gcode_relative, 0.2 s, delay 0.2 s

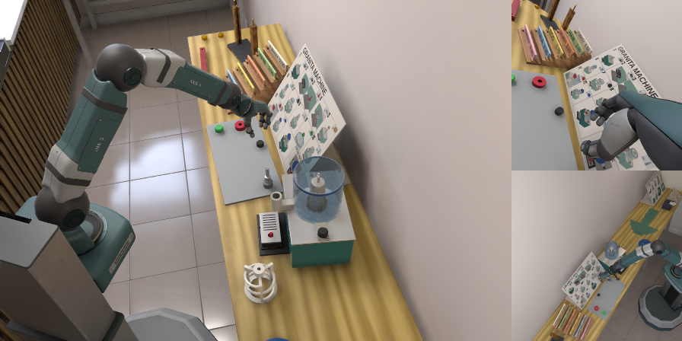R 615 -274 981, -3 -5 -100, 92 -40 -1, 38, tips 15 20 124, 24 73 125, 7 73 125. Base. Camera -386 -654 1954, 63 25 -74, 31 -95 -6

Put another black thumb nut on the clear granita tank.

G91 G1 X28.7 Y8.1 Z-33.4 A-1.6 B0.6 C3.8 S38.2
